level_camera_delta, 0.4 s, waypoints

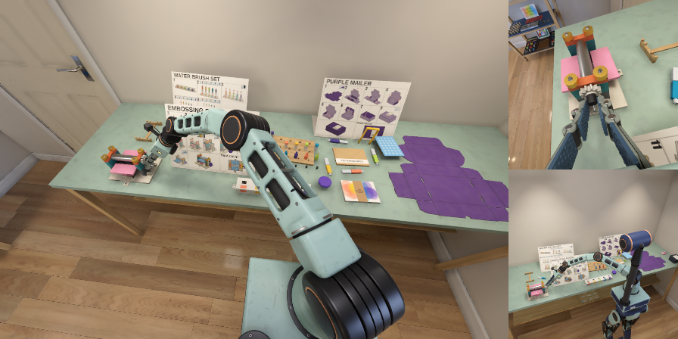R -468 655 553, -69 72 8, 11 0 99, 18. Base. Head 6 53. Camera 754, 0 80 60, 100 0 0

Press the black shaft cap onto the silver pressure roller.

R502501499500500501492 B500500500
